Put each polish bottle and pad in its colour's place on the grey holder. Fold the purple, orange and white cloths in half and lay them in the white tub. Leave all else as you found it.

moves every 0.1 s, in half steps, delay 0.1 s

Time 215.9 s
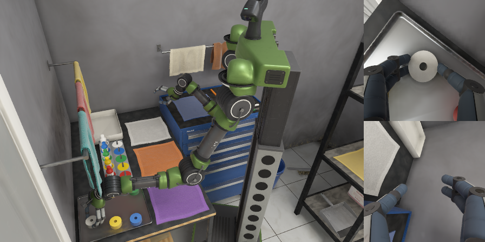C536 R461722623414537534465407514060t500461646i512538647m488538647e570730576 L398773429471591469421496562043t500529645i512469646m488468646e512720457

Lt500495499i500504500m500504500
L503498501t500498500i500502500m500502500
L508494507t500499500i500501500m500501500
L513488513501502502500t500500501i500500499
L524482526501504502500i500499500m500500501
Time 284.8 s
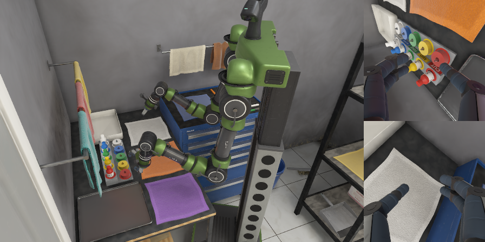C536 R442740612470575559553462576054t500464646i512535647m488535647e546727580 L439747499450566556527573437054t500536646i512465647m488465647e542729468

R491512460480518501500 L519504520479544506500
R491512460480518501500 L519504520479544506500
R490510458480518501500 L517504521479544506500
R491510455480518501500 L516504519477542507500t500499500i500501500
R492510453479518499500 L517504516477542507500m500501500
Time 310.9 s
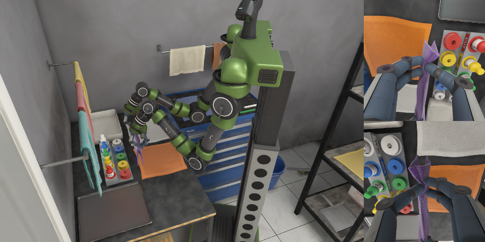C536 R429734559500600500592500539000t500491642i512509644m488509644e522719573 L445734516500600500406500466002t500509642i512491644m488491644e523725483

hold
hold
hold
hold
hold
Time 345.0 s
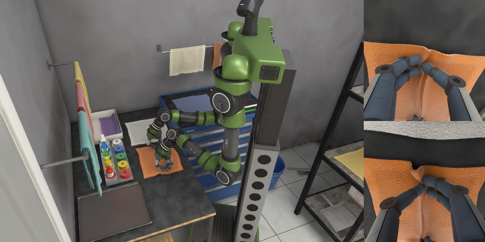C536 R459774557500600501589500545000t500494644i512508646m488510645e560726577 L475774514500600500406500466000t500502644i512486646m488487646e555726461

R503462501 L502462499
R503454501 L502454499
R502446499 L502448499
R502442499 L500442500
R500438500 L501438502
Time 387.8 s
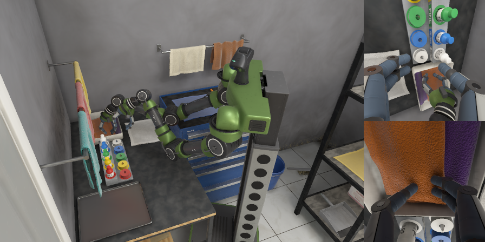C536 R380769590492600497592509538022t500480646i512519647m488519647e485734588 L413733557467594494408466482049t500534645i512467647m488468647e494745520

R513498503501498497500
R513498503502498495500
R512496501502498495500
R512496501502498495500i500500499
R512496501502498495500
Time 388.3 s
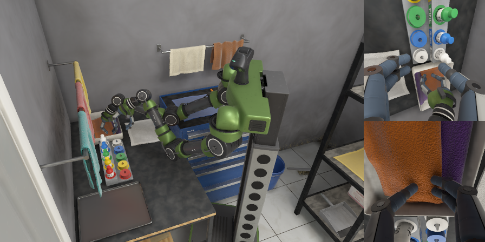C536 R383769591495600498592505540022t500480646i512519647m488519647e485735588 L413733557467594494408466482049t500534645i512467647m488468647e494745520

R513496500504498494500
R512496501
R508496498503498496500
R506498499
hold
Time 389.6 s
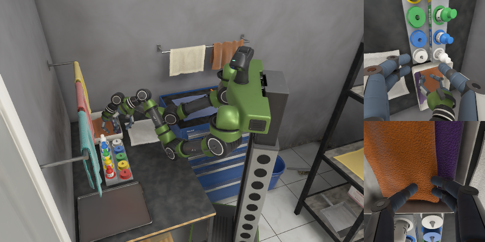C536 R385767591499600499591501541022t500480646i512519646m488519647e485733588 L413731557467594494408466482049t500534645i512467647m488468647e494744520

R503434496e496438500 L502434499e495438503
R503434496e496436500 L503434496e495438503
R501434497e496436500 L503436496e495438503
R502444499e496440502 L503446496e497444499
R502444499e496442502 L502446499e498446501
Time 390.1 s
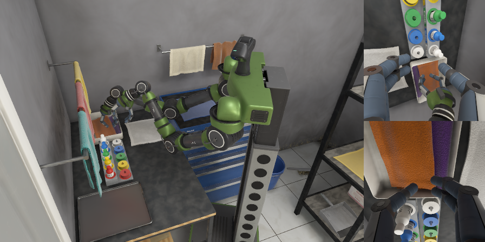C536 R385755591499600499591501541022t500480646i512519646m488519647e485722588 L413719557467594494408466482049t500534645i512467647m488468647e493732520

R504448498e498444501 L502450499e497448499
R504446498e498444501 L502446499e498446501
R504446498e498442501 L503446496e497446499
R504444498e496440502 L503444496e497444499
R504444498e496440502 L503446496e497444499
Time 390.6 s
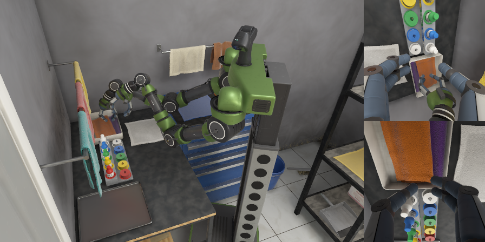C536 R385744591499600499591501541022t500480646i512519646m488519647e485711588 L413708557467594494408466482049t500534645i512467647m488468647e493721521

R501444497e496440500 L501444497e497444499
R501446497e496442500 L502448499e497446499
R501448497e496442500 L502448499e498446501
R504446498e498442501 L504448498e498446501
R504446498e498442501 L503448496e499446498
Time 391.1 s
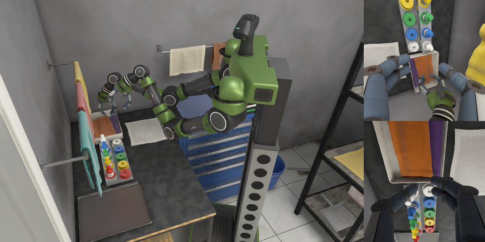C536 R384732591499600499591501541022t500480646i512519646m488519647e485699588 L412697557467594494408466482049t500534645i512467647m488468647e493710521

R504452498e498444501 L503452496e501448497
R504464498e498450501 L503464496e500458496
hold
hold
L502496499
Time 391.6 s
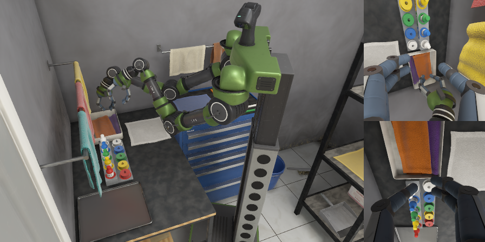C536 R385724591499600499591501541022t500480646i512519646m488519647e485690588 L413688557467594494408466482049t500534645i512467647m488468647e494700520

hold
hold
hold
R510500502 L506506499500498500500
R517506507500502500500t500498500i500501501m500501500 L513518503501498497500
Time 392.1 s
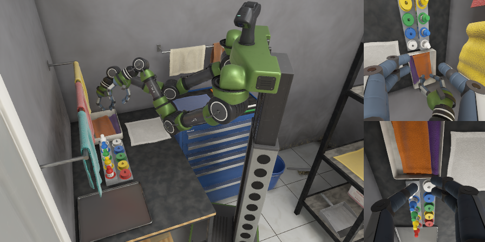C536 R385724591499600499591501541022t500480646i512519646m488519647e485690588 L413688557467594494408466482049t500534645i512467647m488468647e494700520

R526514516 L518534509502498495500
R534520523t500497500i500503501m500503500 L524546512501498493500
R544528529500502500500i500502500 L529562517503496492500
R551536535t500497500i500504500m500504500 L535576520502494490500
R558542540502504499500 L539586525504494489500
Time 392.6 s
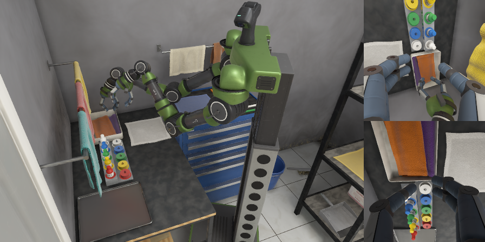C536 R390727595499600499592501540027t500477646i512521647m488521647e489696589 L416695559470595494407469481049t500534645i512467647m488468647e496703519

R563544545t500497500i500503500m500503500 L545592527503494487500
R565546545501504497500t500497500i500503500m500503500 L545594527504494487500
R566546547499504498500t500497500i500503500m500503500 L546598528504494487500
R566548547499504498500t500497500i500503500m500503500 L545598527504494487500
R566548547502504499500t500497500i500503500m500503500 L545598527503494487500
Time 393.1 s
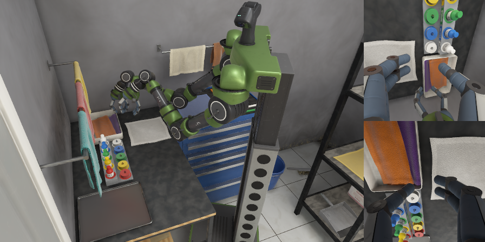C536 R402737604499600500593501538035t500473646i512526647m488526647e500707592 L425715565479598495405478476049t500534645i512467647m488468647e503709518

R568548546502504499500t500497500i500503500m500503500 L545596527503494487500
R565546545502504499500t500497500i500503500m500503500 L546596528504494487500
R565548544t500497500i500503500m500503500 L543596528504494487500
R562548543501504497500t500497500i500503500m500503500 L543594528505494488500
R557550538 L540590527505494488500
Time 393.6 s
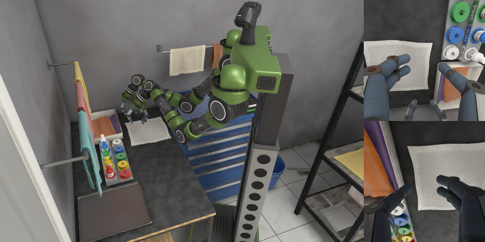C536 R416747615499600500594500535044t500469646i512530647m488530647e511717595 L434736572489599496405488471049t500534645i512467647m488468647e508714516

R554550536 L540584527504496489500
R549548531 L538576526504496489500
R545546527t500499500i500501500m500501500 L536570527504496489500
R539542523501500497500 L530564525504496491500
R532542520 L527558522504496491500
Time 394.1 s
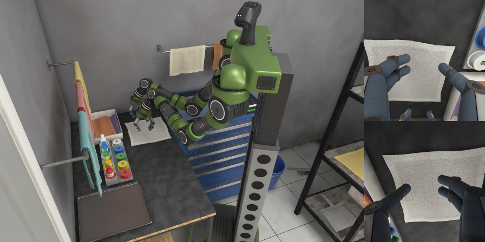C536 R427758622501600500594499534048t500467646i512532647m488532647e521723596 L442754578497600498406496467049t500534645i512467647m488468647e512715516

R523540515 L522554518
R518540509 L517550512503498496500
R511538504 L512548505
R506534499 L507542501502500499500
R504528498 L504536500502500499500
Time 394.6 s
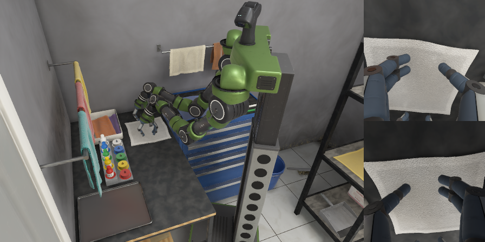C536 R432767626502600501594498534049t500466646i512532647m488532647e525725596 L446766582501600500406501465049t500534645i512467647m488468647e513715517

R503524496 L504528498
R501518497 L501522497
R502514499 L501516497
R502508499 L501512497
R502508499 L502508499
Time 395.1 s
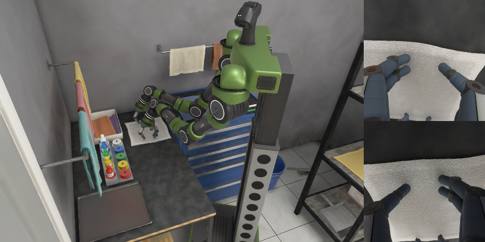C536 R432773626502600501594498534049t500466646i512532647m488532647e526725596 L447772582502600501406502465049t500534645i512467647m488468647e513715517

R501506497 L502506499
R501506497 L502506499
R503504496 L503506496
L503504496
R503502496
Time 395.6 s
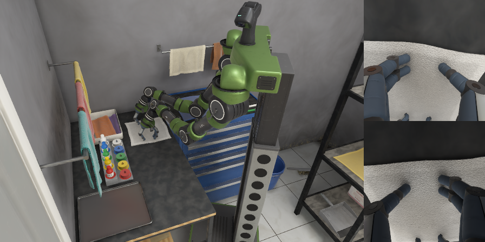C536 R432774626502600501594498534049t500466646i512532647m488532647e526725596 L447774583502600501406502465049t500534645i512467647m488468647e513715517

R501502497 L501502497
hold
L501502497m500499500
Rt500499500m500501500
Ri500501499
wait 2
Rt500503500i500498500m500498500 L503502496t500497500i500502500m500502500
R504502498t500508499i500493500m500494499 Lt500491498i500507499m500507499
Rt500513497i500489499m500490498 L503504496t500485497i500512498m500512498
R504502498t500514496i500489498m500489497 Lt500485496i500513497m500512497
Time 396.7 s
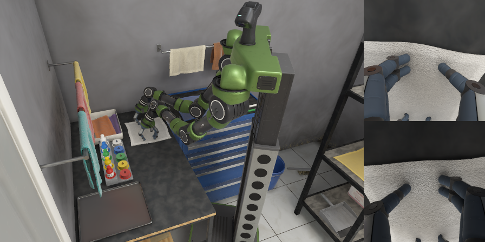C536 R432775626501600501594498534047t500468646i512532646m488532647e526725596 L447775582501600501406502465047t500532645i512468647m488469646e513715517

Rt500514497i500489498m500488498 Lt500485496i500513497m500513497
Rt500506499i500493499m500493499 Lt500493499i500508499m500508499
Ri500496500m500497501 Lt500498500i500504500m500504500
Rt500495502i500501501m500502501 Lt500506503i500498502m500498502
Rt500491503i500505502m500506502 Lt500511503i500493502m500493502
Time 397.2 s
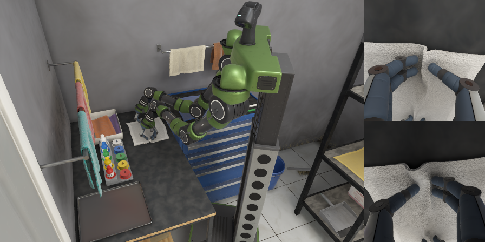C536 R432775626502600501594498534021t500483642i512521645m488520645e526726595 L447775582502600501406502465017t500516642i512481644m488481644e513715517

Rt500490503i500506502m500507502 Lt500512503i500492502m500492502
Rt500491502i500506501m500507502 Lt500511503i500491502m500491502
Rt500492501i500506500m500506501 Lt500509503i500492502m500492502
Ri500506501m500506501 Lt500508502i500493501m500493501
Rt500495501i500505501 Li500494501m500494501
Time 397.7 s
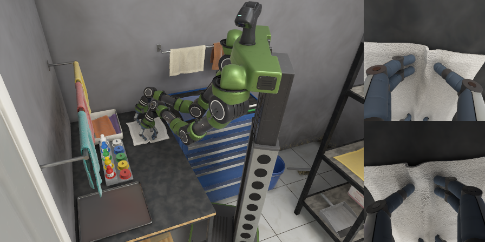C536 R432775626502600501594498534035t500473645i512525646m488525646e526725595 L447775582501600501406502465034t500526645i512475646m488475646e513715517

Rt500502500i500498500m500498500 Lt500502501i500499501m500500501
Rt500511497i500492498m500492498 Lt500497500i500502500m500503500
Rt500518494i500486496m500485496 Lt500491497i500508498m500508498
Rt500520493i500484495m500484495 Lt500485495i500512497m500513496
Rt500517494i500485496m500485496 Lt500479492i500517495m500518495
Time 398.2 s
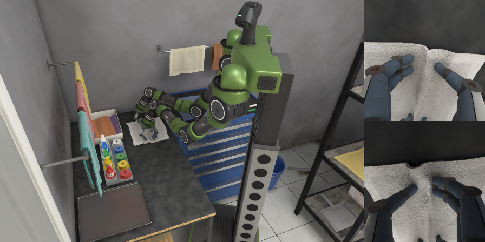C536 R432775626502600501594498534019t500483642i512519644m488518644e526725596 L447775582501600501406502465031t500524644i512475646m488475646e513715517

Rt500508499i500492499m500492499 Lt500483494i500514496m500515496
Rt500500502i500497501m500497501 Lt500487495i500513496m500513496
Rt500497504i500501502m500500502 Lt500496500i500506499m500506499
Rt500496504i500501502m500501502 Lt500500502i500502501m500502501
Rt500496503i500502502 Lt500503503i500500502m500499502
Lt500504503i500499501m500499501
Rm500501501 Li500499501m500498501
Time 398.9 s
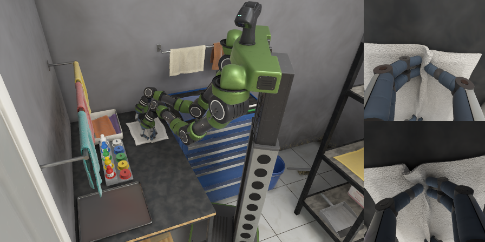C536 R432775626502600501594498534004t500489643i512511645m488510645e526726595 L447775582502600501406502465005t500510642i512488644m488488644e513715517

Rt500497501 Lt500503502m500498501
Ri500502501m500502501 Lt500503502i500498502
Rt500499501i500500501m500500501 Lt500501501i500500501m500499501
Rt500509496i500492497m500493497 Lt500490496i500507498m500507498
Rt500520490i500484493m500484493 Lt500479489i500516493m500516493
Rt500526484i500478489m500478489 Lt500474484i500521490m500521490
Li500521490m500520491
Lt500476485
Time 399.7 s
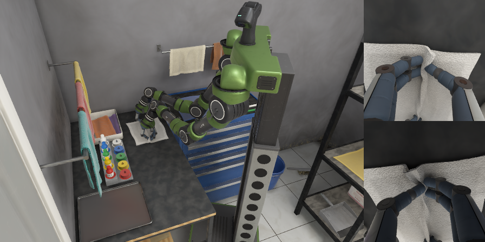C536 R432775626502600501594498534000t500493641i512507644m488507644e526726595 L447775582502600501406502465001t500509642i512490644m488491644e513715517

hold
hold
Lm500519491
hold
R499498498
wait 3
R501494497 L501494497
R501488497 L501490497
R501480497 L501482497
R501474497 L501474497
R501466497 L502466499
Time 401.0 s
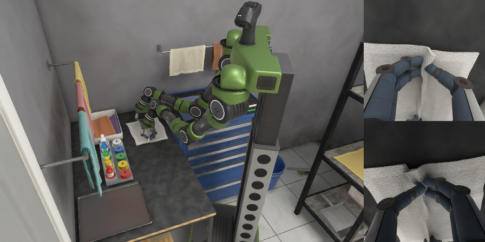C536 R432774626502600501594498534000t500493641i512507644m488507644e526725596 L447774582502600501406502465001t500509642i512490644m488491644e513715517

R501460497 L502460499
R502452499 L504454498
R502446499 L501448497
R502440499 L501442497
R501436497 L501436497
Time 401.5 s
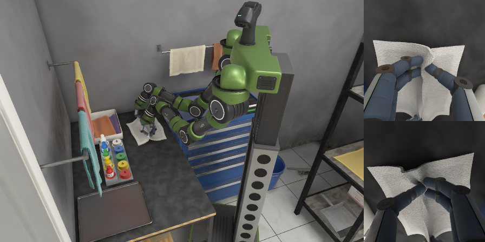C536 R431766626502600501594498534000t500493641i512507644m488507644e525725596 L447766582502600501406502465001t500509642i512490644m488491644e513715517

R501434497 L501434497
R503432496 L503434496
R503432496 L503434496
R501430497 L503434496
R499432498 L499434498
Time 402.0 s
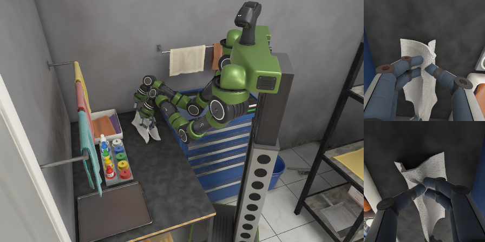C536 R432752626502600501594498534000t500493641i512507644m488507644e522723597 L447753582501600501406502465001t500509642i512490644m488491644e512714518

R497434499499500503500 L496434500498500501500
R488434499 L488436499497502504500
R480438501498502505500 L482438500496502506500
R473438500497504508500 L475440499497504508500
R469442500496504511500 L470442499497504508500
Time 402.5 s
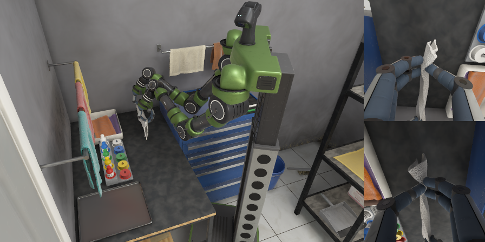C536 R430739626500600500594500534000t500493641i512507644m488507644e518720599 L445739583500600500406500466001t500509642i512490644m488491644e510710521

R464446500496504511500 L467446501496504511500
R459450503495506512500 L462448504497504513500
R453462504496508513500 L455460505496506513500
R446474505496508515500 L449470506496508515500
R442482505497508517500 L445482506495510516500
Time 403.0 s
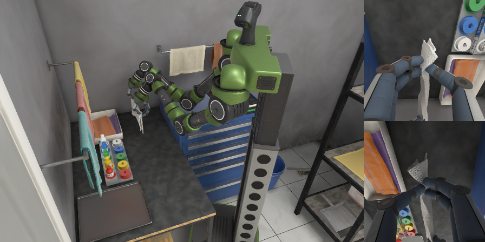C536 R421728627492600497595508530000t500493641i512506643m488507644e512715602 L437728584493600498405492469001t500509642i512490644m488491644e506705525

R440486506497508517500 L443486506497510517500
R440486506496510518500 L440488506497510517500t500475485
R440486506496510518500 L440486506497510517500
R442488505497510517500 L443488506496510518500
R442488505497508517500 L445488507496510518500
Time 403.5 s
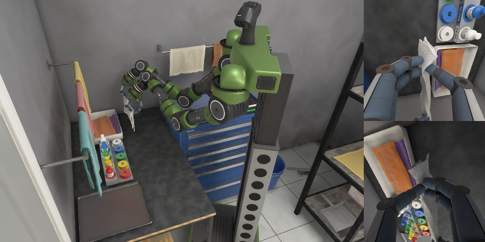C536 R408725629480598495595520523000t500493641i512506643m488507644e507711603 L424725585481598496405481476001t500509643i512490644m488491644e502701527

R448490504498508514500 L449490506497508517500
R455490505498506514500 L455490505498508514500
R462490504499506512500 L463492503499506512500
R468492503498506510500 L470492502498506510500
R475492499497504508500 L476492501499504507500
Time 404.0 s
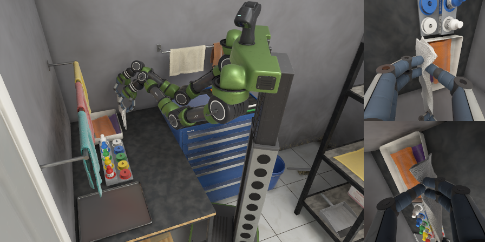C536 R397724630470595495594530518000t500493641i512506643m488507644e504708604 L413724587471595494406470483001t500509643i512490644m488491644e499697528

R482494500499504507500 L482494500499504507500
R490494498 L488494499
hold
hold
R501498497
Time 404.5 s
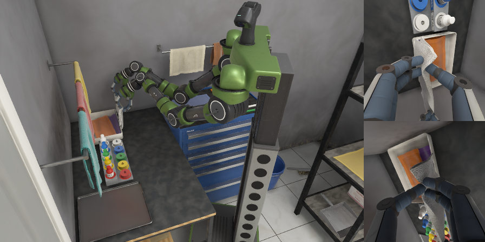C536 R392723631467594495593534515000t500493641i512506643m488507644e502706604 L409723588467594494407466485001t500509643i512490644m488491644e498696528

hold
hold
hold
hold
hold
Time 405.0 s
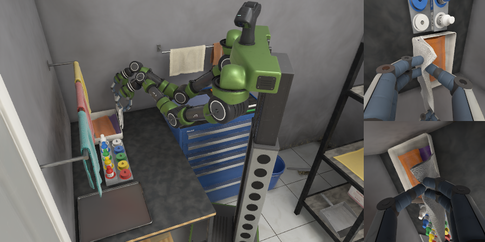C536 R392723631466594495593534515000t500493641i512506643m488507644e502706604 L409723588466594495407466485001t500509643i512490644m488491644e498696528

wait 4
R503496496
hold
Re495504503 Le495504503
Re491510504 Le494510505
Re489516505 L503496496e494516505
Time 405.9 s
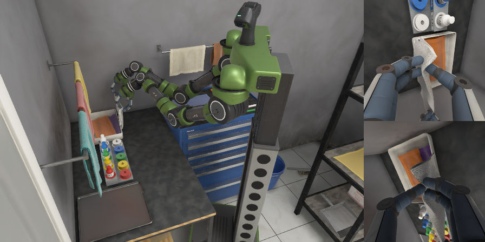C536 R392723630466594495593534515000t500493641i512506643m488507644e502707604 L409723588466594495407466485001t500509643i512490644m488491644e498696528

R502496499e487518506 Le492518506
Re487520506 Le492520506
R502494499e486522507 Le491524509
Re484524508 Le491526509
Re483528506 Le489526510
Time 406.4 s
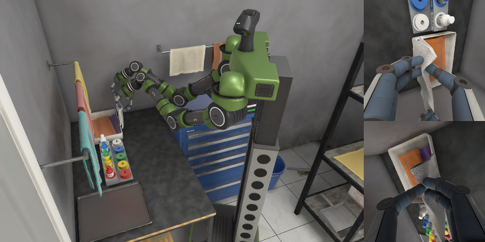C536 R392723631466594495593534515000t500493641i512506643m488507644e500711605 L409723588466594495407466485001t500509643i512490644m488492644e497701529

Re481528507 Le489526510
Re481528507 Le489526510
Re481528507 Le489526510
Re481526507 Le488526511
Re481526507 Le488524511
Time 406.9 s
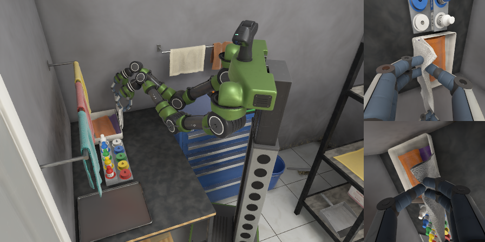C536 R392722631466594495593534515000t500493641i512506643m488507644e497718606 L409723588466594495407466485001t500509643i512490644m488492644e496708531

Re481526507 Le488524511
Re481526507 Le488524511
R503498496e481524507 Le488524511
Re481524507 Le489522510
Re482522509 Le489520510
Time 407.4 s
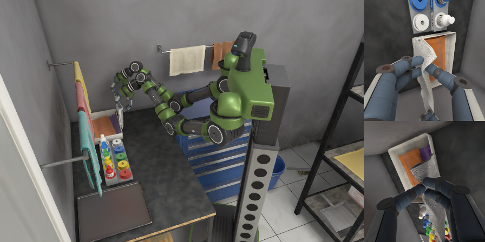C536 R392722631466594495593534515000t500493641i512506643m488507644e494724608 L409723588467594495407466485001t500509643i512490644m488492644e494714533

Re482522509 Le489520510
Re482520509 Le489520510
Re484518508 Le491516509
Re487514506 L501500497e492512506
Re491510504 Le494508505
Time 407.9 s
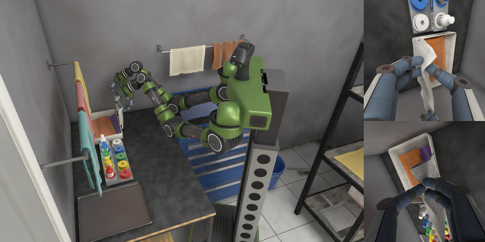C536 R392722630466594495593534515000t500493641i512506643m488507644e490729609 L409722588466594495407466485001t500509643i512490644m488492644e492719535

R503500496
Re495506503 Le495504503
hold
hold
hold
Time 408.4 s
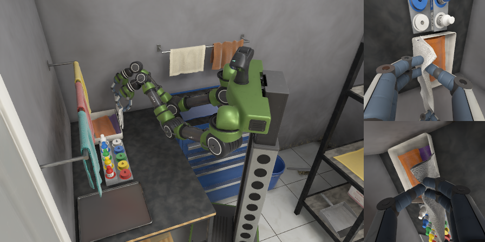C536 R392723630466594495593534515000t500493641i512506643m488506644e489731610 L409723588466594495407466485001t500509643i512490644m488492644e491721536

R502498499
hold
hold
hold
hold
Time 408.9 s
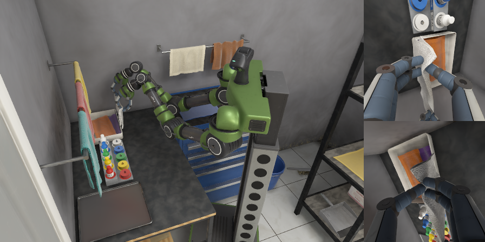C536 R392723631466594495593534515000t500493641i512506643m488507644e489731610 L408723588466594495407466485001t500509643i512490644m488492644e491721536

hold
R498498496499500503500 L499500498499500503500
R492498497500500504500 L494500496500500504500
R484500499499500507500 L486500498499500507500
R478500500498502510500 L479500497498498510500
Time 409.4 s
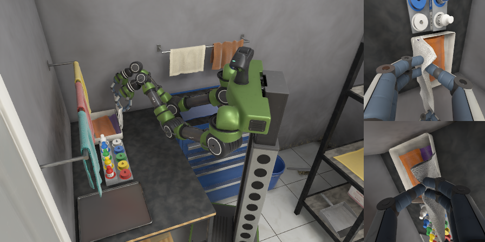C536 R391723631465594495592535515000t500493641i512506643m488506644e489731610 L408723588465594494408465485001t500509643i512490644m488492644e491721536

R472502498498502514500 L470502499497498513500
R465502497497502517500 L465504497497498517500
R459504498498502519500 L459504498498498519500
R453504499497502521500 L453504499497498521500
R448504499496502524500 L448504499496498524500
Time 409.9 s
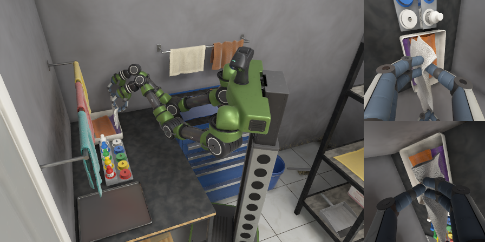C536 R384723631456589494588545513000t500493641i512506643m488506644e489731609 L400724588456589492412455485001t500509643i512491644m488492644e491721536

R444504499497504526500 L445506498495498525500
R442504500497504526500 L443506497496498527500
R444506499497504526500 L443506497497498526500
R444510495496502524500 L445510492497500526500
R445514489496500524500 L446514487496502524500
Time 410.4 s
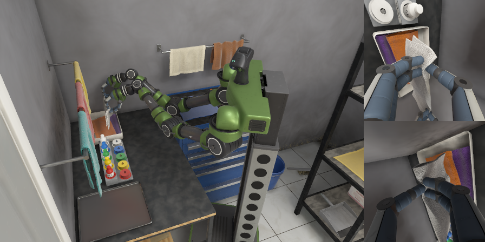C536 R371725631441580493579560510000t500493641i512506643m488506644e489732609 L387725588441580489421440485001t500509643i512491644m488492644e489719536

R446518482496498524500 L448518481496506522500
R449520479496498524500 L448520477497508521500
R450522476498498523500 L451524473497508521500
R452524475498498523500 L453526474497508521500
R455528478497500521500 L457530477497508521500
